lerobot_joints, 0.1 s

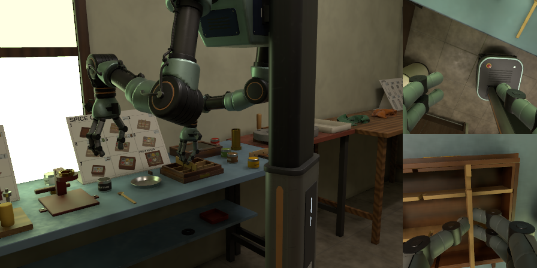R joints -1 -2 84 3 -79 -71, 418 -201 66, 6 9 -99, 33 94 11, 0, tips 0 -7 144, 12 8 146, -12 8 146. L joints -13 23 126 24 -110 104, 332 301 244, 0 0 -100, 0 -100 0, 65, tips 0 42 146, 12 -41 147, -12 -41 147. Torso joints 922. Base. Camera -463 1010 486, 54 -82 -20, -84 -55 -3
{"right_j1.pos": -1.2, "right_j2.pos": -2.1, "right_j3.pos": 83.7, "right_j4.pos": 3.3, "right_j5.pos": -79.0, "right_j6.pos": -71.0, "right_grip.pos": 0, "right_thumb_x.pos": 0.0, "right_thumb_y.pos": -7.2, "right_thumb_z.pos": 144.1, "right_index_x.pos": 11.5, "right_index_y.pos": 8.2, "right_index_z.pos": 146.2, "right_middle_x.pos": -11.5, "right_middle_y.pos": 8.1, "right_middle_z.pos": 146.1, "left_j1.pos": -13.3, "left_j2.pos": 23.0, "left_j3.pos": 126.0, "left_j4.pos": 23.8, "left_j5.pos": -110.0, "left_j6.pos": 104.1, "left_grip.pos": 52, "left_thumb_x.pos": 0.0, "left_thumb_y.pos": 41.8, "left_thumb_z.pos": 145.8, "left_index_x.pos": 11.5, "left_index_y.pos": -40.5, "left_index_z.pos": 146.9, "left_middle_x.pos": -11.5, "left_middle_y.pos": -40.5, "left_middle_z.pos": 146.9, "t1.pos": 921.6, "forward.pos": 0.0, "left.pos": 0.0, "turn_left.pos": 0.0}

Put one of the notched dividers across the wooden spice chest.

{"right_j1.pos": -0.7, "right_j2.pos": -1.9, "right_j3.pos": 83.0, "right_j4.pos": 3.7, "right_j5.pos": -79.7, "right_j6.pos": -71.0, "right_grip.pos": 0, "right_thumb_x.pos": 0.0, "right_thumb_y.pos": 20.9, "right_thumb_z.pos": 126.1, "right_index_x.pos": 11.5, "right_index_y.pos": -17.4, "right_index_z.pos": 132.1, "right_middle_x.pos": -11.5, "right_middle_y.pos": -17.8, "right_middle_z.pos": 131.2, "left_j1.pos": -13.3, "left_j2.pos": 22.9, "left_j3.pos": 126.1, "left_j4.pos": 23.7, "left_j5.pos": -110.0, "left_j6.pos": 104.1, "left_grip.pos": 52, "left_thumb_x.pos": 0.0, "left_thumb_y.pos": 42.4, "left_thumb_z.pos": 146.0, "left_index_x.pos": 11.5, "left_index_y.pos": -40.9, "left_index_z.pos": 146.9, "left_middle_x.pos": -11.5, "left_middle_y.pos": -40.9, "left_middle_z.pos": 146.9, "t1.pos": 921.5, "forward.pos": 0.0, "left.pos": 0.0, "turn_left.pos": 0.0}
